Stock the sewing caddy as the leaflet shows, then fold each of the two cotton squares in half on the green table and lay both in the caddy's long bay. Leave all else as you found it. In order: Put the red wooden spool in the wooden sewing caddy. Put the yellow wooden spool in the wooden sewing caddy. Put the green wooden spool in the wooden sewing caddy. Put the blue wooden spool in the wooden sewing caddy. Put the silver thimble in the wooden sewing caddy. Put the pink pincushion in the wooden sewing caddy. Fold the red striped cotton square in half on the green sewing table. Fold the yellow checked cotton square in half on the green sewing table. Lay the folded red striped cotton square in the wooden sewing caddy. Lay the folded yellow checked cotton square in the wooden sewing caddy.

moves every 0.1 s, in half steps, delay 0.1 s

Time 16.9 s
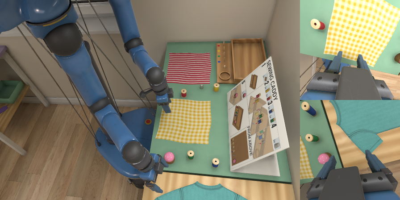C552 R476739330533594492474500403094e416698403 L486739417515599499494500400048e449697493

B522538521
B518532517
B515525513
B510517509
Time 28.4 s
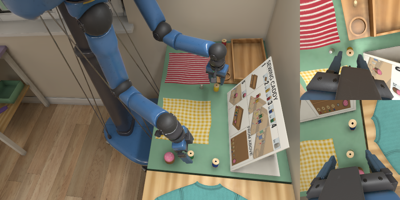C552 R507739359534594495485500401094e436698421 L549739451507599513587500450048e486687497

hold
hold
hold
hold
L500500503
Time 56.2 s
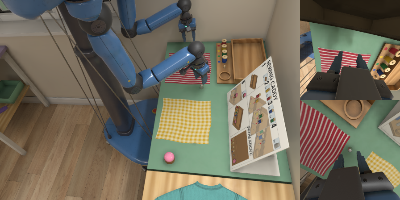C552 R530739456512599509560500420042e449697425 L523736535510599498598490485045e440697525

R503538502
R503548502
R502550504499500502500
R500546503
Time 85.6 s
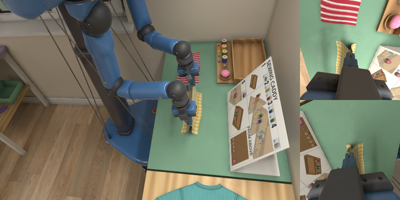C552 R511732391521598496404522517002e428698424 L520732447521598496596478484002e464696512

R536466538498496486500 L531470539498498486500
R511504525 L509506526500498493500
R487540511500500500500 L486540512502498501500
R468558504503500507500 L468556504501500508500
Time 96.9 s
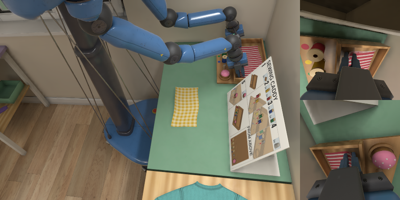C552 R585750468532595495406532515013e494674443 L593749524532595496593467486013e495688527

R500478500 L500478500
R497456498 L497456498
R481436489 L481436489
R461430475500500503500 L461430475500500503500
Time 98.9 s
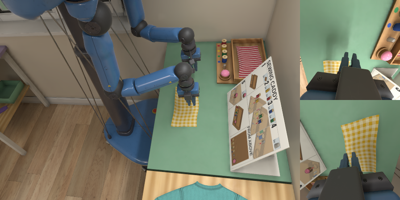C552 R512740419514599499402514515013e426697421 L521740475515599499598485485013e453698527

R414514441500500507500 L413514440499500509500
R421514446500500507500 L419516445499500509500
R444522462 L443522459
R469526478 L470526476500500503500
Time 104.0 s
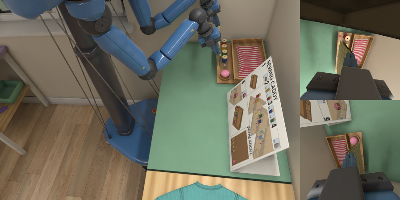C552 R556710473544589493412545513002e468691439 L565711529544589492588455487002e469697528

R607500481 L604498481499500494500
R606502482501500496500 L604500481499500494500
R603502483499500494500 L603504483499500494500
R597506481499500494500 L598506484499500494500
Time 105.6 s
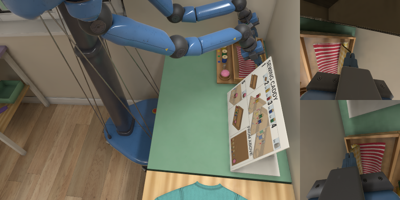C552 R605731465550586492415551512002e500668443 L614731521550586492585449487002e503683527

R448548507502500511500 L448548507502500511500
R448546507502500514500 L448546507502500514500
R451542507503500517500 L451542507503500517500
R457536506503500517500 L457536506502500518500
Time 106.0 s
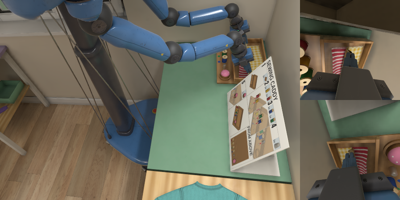C552 R593743467543590493411543513002e494674443 L601743523543590493589457486002e496687527

R463528503502500518500 L465528504502500518500
R479516502 L480516503502500511500
R494504501502500504500 L494504501
R499500502
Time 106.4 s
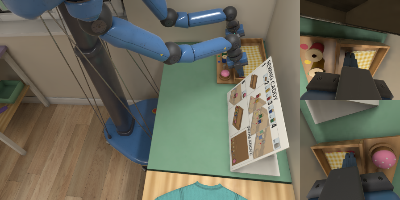C552 R585749468532594494407533514002e494675443 L594750524532595494594468486002e495688527

hold
hold
hold
R500498500500500500511 L500500500500500500511
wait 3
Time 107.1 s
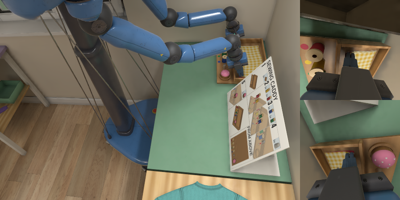C552 R585749468532595495406532514002e494674443 L594750524532595495594468486002e495688527

hold
hold
R500492500 L500490500
R500474500 L500474500
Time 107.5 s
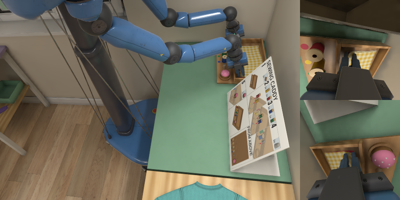C552 R585749468532595495406532514013e494674443 L594750524532595495594468486013e495688527

R498458499 L497458500
R498446499 L497444500
R500454500 L500452500
R500476500
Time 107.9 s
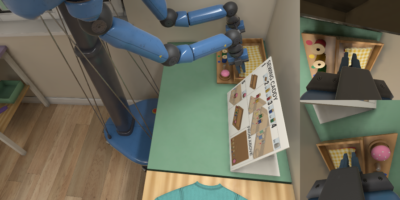C552 R585741468532595495406532514013e492676442 L593741524532595494594468486013e495688527

L500496500
L500500500
hold
R486492502498500499540 L486492502500500500540
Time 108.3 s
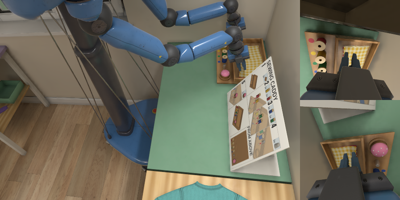C552 R585738468532595495406532514013e492676442 L594738524532595495594468486013e495688527

R458480507500500497540 L459480505500500497540
R431472510500500497540 L434470509500500497540
R416462511500500497540 L415462513500500497540
R407458512498500496540 L406458514499500494527
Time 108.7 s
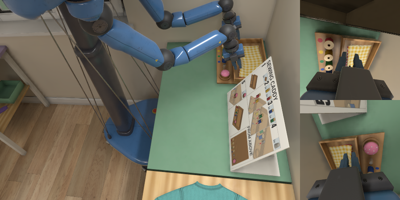C552 R577734469533594495407534514013e484682441 L586735525533594494593467486033e487692527

R406458514498500496536 L406458514
R409460514500500497500 L409458514500500497500
R412460513500500497500 L412460513500500497500
R423466511500500497500 L425468512500500497500
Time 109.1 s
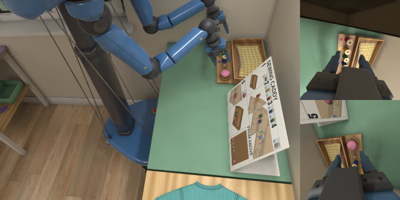C552 R557725472536593495408537513060e468691438 L565725528536593494592463486060e469697528

R443476508500502497500 L443476508
R467486506 L465484504
R489494502 L488494503500500500500
R499500502
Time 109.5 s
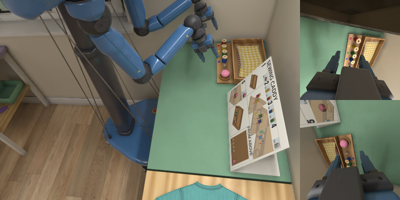C552 R544719474539592494409539514060e460694436 L552719530538592494591462486060e458698527

hold
hold
hold
hold
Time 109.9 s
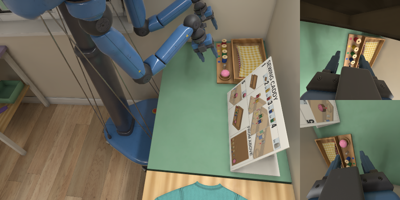C552 R544719474538592494409539514060e460694436 L552719530538592494591462486060e457698527

hold
hold
hold
hold
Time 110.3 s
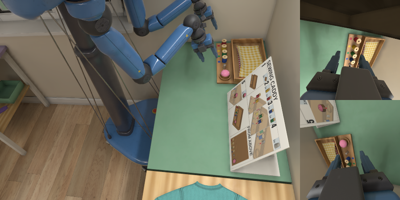C552 R544719474538592494409539514060e460694436 L552719530538592494591462486060e457698527

hold
hold
hold
hold
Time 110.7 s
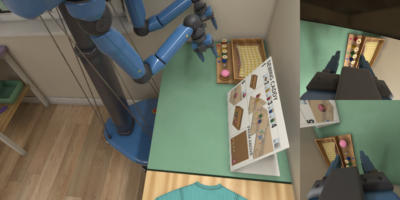C552 R544719474538592494409539514060e460694436 L552719530538592494591462486060e457698527

hold
L498500499
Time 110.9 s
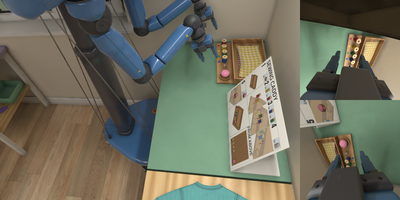C552 R544719474538592494409539514060e460694436 L552719530538592494591462486060e457698527

done
